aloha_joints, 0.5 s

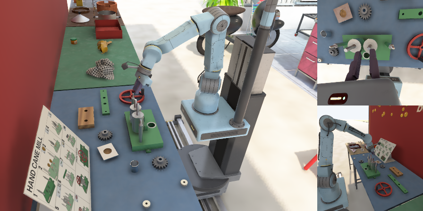R joints -66 14 -56 112 9 41 158, 519 141 1036, 43 8 -90, 20 -98 0, 21. Torso joints 436. Base. Camera 685 1162 1650, -22 -79 -57, -97 24 5
[-1.150, 0.247, -0.982, 1.958, 0.151, 0.712, 2.758, 0.29, 0.436, 0.000, 0.000, 0.000]

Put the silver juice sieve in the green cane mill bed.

[-1.156, 0.247, -0.987, 1.953, 0.143, 0.719, 2.764, 0.29, 0.436, 0.000, 0.003, 0.000]
